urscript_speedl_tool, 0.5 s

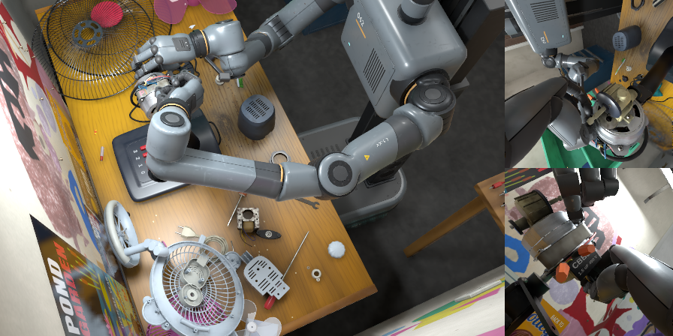R -222 991 638, -82 54 -20, -45 -82 -35, 0, tips 15 45 121, 24 50 124, 6 49 121, -14 43 56. L -146 944 575, -57 43 69, -82 -27 -51, 0, tips 17 -35 107, 24 -52 109, 6 -44 75, -13 -40 67. Base. Camera 1384, 3 93 38, 100 -4 0

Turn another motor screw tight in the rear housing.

speedl(in_tool([0.000, 0.000, 0.000, 0.00, 0.00, 0.00]), a=5) # right
rq_move(255) # right
set_thumb([0.000, 0.000, 0.000]) # right
set_index([-0.002, 0.000, 0.000]) # right
set_middle([0.000, 0.000, 0.000]) # right
set_ring([0.000, 0.000, 0.000]) # right
speedl(in_tool([0.003, -0.004, 0.002, -0.45, -0.10, 0.86]), a=5) # left
rq_move(255) # left
set_thumb([0.003, -0.015, -0.006]) # left
set_index([-0.001, 0.007, -0.008]) # left
set_middle([0.000, 0.000, -0.010]) # left
set_ring([0.000, 0.001, -0.009]) # left
set_base([0.000, 0.000, 0.000])
